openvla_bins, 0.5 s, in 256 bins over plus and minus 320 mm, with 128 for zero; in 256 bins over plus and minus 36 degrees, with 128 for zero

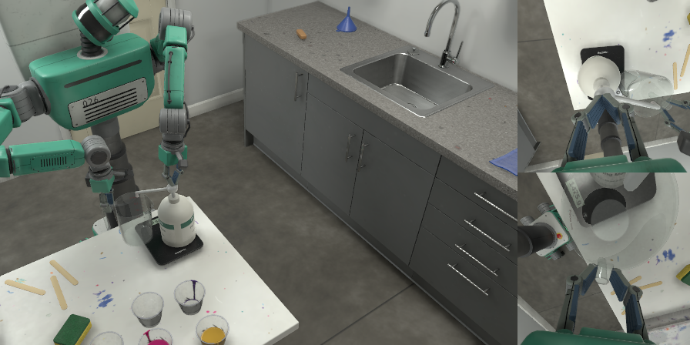R -480 106 1579, -1 78 63, -1 63 -78, 23. L -271 29 1551, -10 82 56, -75 31 -59, 0. Base. Camera 2040, 1 -78 -63

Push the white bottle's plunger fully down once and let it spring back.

128 128 128 128 128 128 0 128 136 135 128 128 128 0 128 128 128
